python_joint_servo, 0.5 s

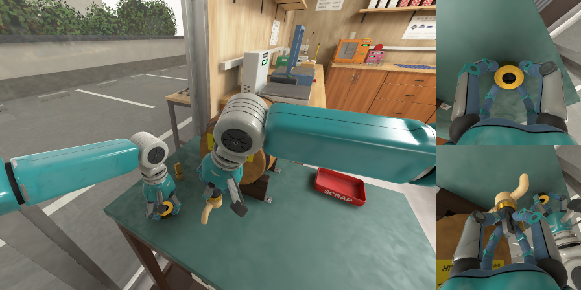R joints 48 14 -65 87 35 -75 11, 436 21 147, 30 22 -93, 39 86 33, 24, tips 0 -19 123, 19 0 123, 0 19 123, -19 0 123. L joints 37 16 -47 60 39 -77 17, 459 172 21, -1 0 -100, -94 35 1, 50, tips 0 32 122, 31 0 123, 0 -31 122, -31 0 123. Torso joints 653. Base. Head 2 34. Camera 163 2 450, 83 3 -56, 3 -100 0
right.servo_j([0.830, 0.237, -1.139, 1.519, 0.609, -1.304, 0.198])
right.gripper.move(0.024)
right.move_thumb(0.000, -0.019, 0.123)
right.move_index(0.019, 0.000, 0.123)
right.move_middle(0.000, 0.019, 0.123)
right.move_ring(-0.019, 0.000, 0.123)
left.servo_j([0.639, 0.288, -0.825, 1.045, 0.688, -1.340, 0.303])
left.gripper.move(0.050)
left.move_thumb(0.000, 0.032, 0.122)
left.move_index(0.031, 0.000, 0.123)
left.move_middle(0.000, -0.031, 0.122)
left.move_ring(-0.031, 0.000, 0.123)
torso.move(0.653)
base.move(0.000, 0.000, 0.000)
head.move(0.033, 0.592)

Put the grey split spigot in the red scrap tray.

right.servo_j([0.830, 0.237, -1.139, 1.518, 0.610, -1.304, 0.197])
right.gripper.move(0.019)
right.move_index(0.008, 0.000, 0.124)
right.move_middle(0.000, 0.014, 0.123)
right.move_ring(-0.009, 0.000, 0.123)
left.servo_j([0.641, 0.438, -0.804, 1.421, 0.671, -1.439, 0.279])
left.gripper.move(0.057)
left.move_thumb(0.000, 0.034, 0.122)
left.move_index(0.035, 0.000, 0.123)
left.move_middle(0.000, -0.035, 0.123)
left.move_ring(-0.035, 0.000, 0.123)
head.move(0.034, 0.591)
